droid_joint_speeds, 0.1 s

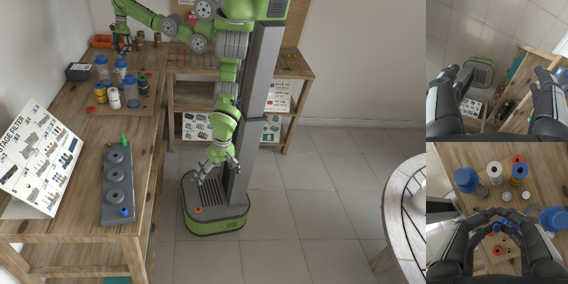R joints 35 9 84 15 81 -146 63, 514 -397 263, 12 34 -93, 86 -51 -8, 0, tips 18 -7 146, 18 6 146, -18 13 147, -18 -14 147. L joints 73 -43 96 64 111 159 -131, 180 510 222, 0 0 -100, 98 20 0, 126, tips 18 74 147, 18 -74 147, -18 -74 147, -18 74 147. Torso joints 839. Base. Camera 394 1113 965, -22 -70 -68, -97 22 8

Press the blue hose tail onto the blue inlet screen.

[-0.47, -0.19, 0.17, 0.09, -0.15, 0.18, 0.34, 1.00, 0.000, 0.000, 0.000, 0.000, 0.000, 0.000, 0.000, 0.000, 0.000, 0.000, 0.000, 0.000, 0.01, 0.00, 0.01, 0.00, 0.00, 0.00, -0.01, 0.00, 0.000, 0.000, 0.000, 0.000, 0.000, 0.000, 0.000, 0.000, 0.000, 0.000, 0.000, 0.000, -0.001, 0.000, 0.000, 0.00]
